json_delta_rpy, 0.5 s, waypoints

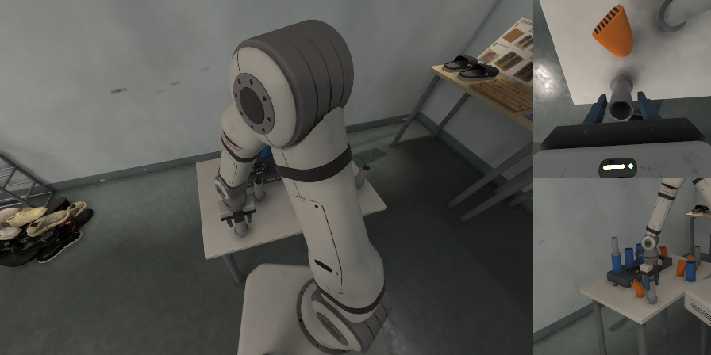R 314 268 94, -1 0 -100, 35 -94 0, 55. Base. Camera -1 155 753, 62 4 -79, 6 -100 0

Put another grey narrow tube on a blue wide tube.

{"arm": {"position": {"x": -0.2, "y": -0.2, "z": -17.0}, "rotation": {"roll": 0.1, "pitch": -0.1, "yaw": 0.0}}, "base": {"forward": 0.1, "left": 0.0, "turn_left": 0.0}}
